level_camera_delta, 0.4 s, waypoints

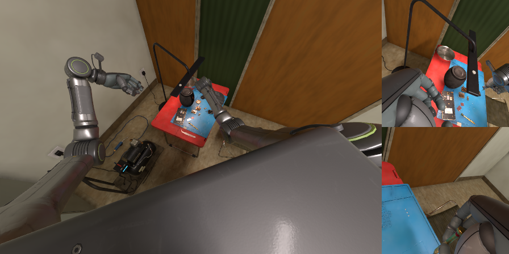R 183 728 628, 0 100 0, 100 0 8, 0, tips 22 43 128, 22 65 130, 8 54 74, -12 51 67, -26 50 60. L -251 464 486, 74 59 -31, -7 -38 -92, 10, tips 21 -36 128, 21 -76 130, 7 -52 88, -12 -48 79, -25 -47 71. Camera 804, 0 85 52, 100 0 0

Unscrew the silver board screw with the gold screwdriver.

R496508500t500505498i501495497m500499501r500500500l500500500 L500500500500500500501t500500500i500500500m500500500r500500500l500500500
